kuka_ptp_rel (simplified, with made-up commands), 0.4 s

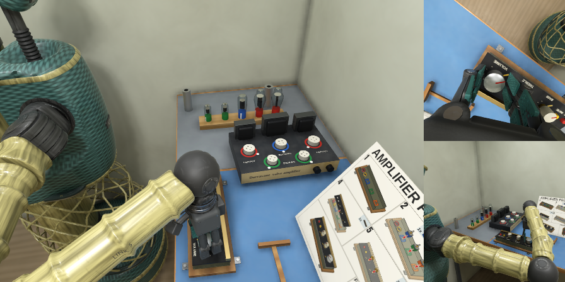R joints 114 91 78 122 -84 -101 16, 518 -522 80, 0 -1 -100, -28 96 -1, 48. Torso joints 507. Base. Camera 526 -875 685, 5 76 -64, 99 -11 -5

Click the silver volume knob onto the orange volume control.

PTP_REL {A1 1.33, A2 -0.55, A3 0.88, A4 -0.47, A5 1.32, A6 -1.80, A7 0.30}
